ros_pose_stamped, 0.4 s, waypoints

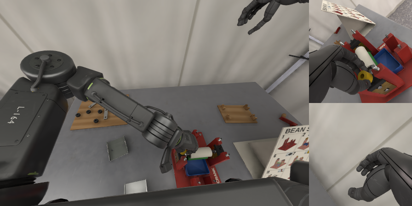R 531 -361 1226, 28 10 -96, 90 33 29, 35, tips 12 15 104, 18 63 105, 3 63 105, -11 64 102, -23 65 92. L 237 -128 917, 2 1 -100, 0 100 1, 14, tips 13 -25 104, 20 -51 105, 5 -52 105, -8 -36 47, -18 -35 42. Base. Camera 130 -9 1335, 64 -6 -77, -9 -100 0
right_pose: {position: {x: 0.5314, y: -0.3614, z: 1.2264}, orientation: {x: 0.566, y: 0.811, z: 0.121, w: 0.086}}
right_gripper: {position: 0.0350}
right_thumb: {thumb_x: 0.0124, thumb_y: 0.0153, thumb_z: 0.1043}
right_index: {index_x: 0.0176, index_y: 0.0630, index_z: 0.1053}
right_middle: {middle_x: 0.0034, middle_y: 0.0628, middle_z: 0.1051}
right_ring: {ring_x: -0.0106, ring_y: 0.0636, ring_z: 0.1025}
right_little: {little_x: -0.0232, little_y: 0.0652, little_z: 0.0919}
left_pose: {position: {x: 0.2374, y: -0.1281, z: 0.9174}, orientation: {x: 0.001, y: 1.000, z: 0.003, w: 0.012}}
left_gripper: {position: 0.0140}
left_thumb: {thumb_x: 0.0131, thumb_y: -0.0250, thumb_z: 0.1044}
left_index: {index_x: 0.0201, index_y: -0.0510, index_z: 0.1047}
left_middle: {middle_x: 0.0053, middle_y: -0.0520, middle_z: 0.1050}
left_ring: {ring_x: -0.0084, ring_y: -0.0359, ring_z: 0.0468}
left_little: {little_x: -0.0182, little_y: -0.0351, little_z: 0.0425}
base: {forward: 0.0000, left: 0.0000, turn_left: 0.000}

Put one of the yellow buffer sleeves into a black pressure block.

right_pose: {position: {x: 0.5312, y: -0.3615, z: 1.2264}, orientation: {x: 0.566, y: 0.811, z: 0.121, w: 0.086}}
right_gripper: {position: 0.0352}
right_thumb: {thumb_x: 0.0120, thumb_y: 0.0154, thumb_z: 0.1045}
right_index: {index_x: 0.0177, index_y: 0.0625, index_z: 0.1053}
right_middle: {middle_x: 0.0033, middle_y: 0.0629, middle_z: 0.1051}
right_ring: {ring_x: -0.0105, ring_y: 0.0643, ring_z: 0.1025}
right_little: {little_x: -0.0231, little_y: 0.0654, little_z: 0.0919}
left_pose: {position: {x: 0.2375, y: -0.1281, z: 0.9016}, orientation: {x: 0.001, y: 1.000, z: 0.003, w: 0.012}}
left_gripper: {position: 0.0000}
left_thumb: {thumb_x: 0.0140, thumb_y: -0.0385, thumb_z: 0.1002}
left_index: {index_x: 0.0191, index_y: -0.0460, index_z: 0.1031}
left_middle: {middle_x: 0.0049, middle_y: -0.0442, middle_z: 0.1014}
left_ring: {ring_x: -0.0088, ring_y: -0.0354, ring_z: 0.0473}
left_little: {little_x: -0.0177, little_y: -0.0343, little_z: 0.0431}
base: {forward: 0.0001, left: 0.0000, turn_left: 0.000}
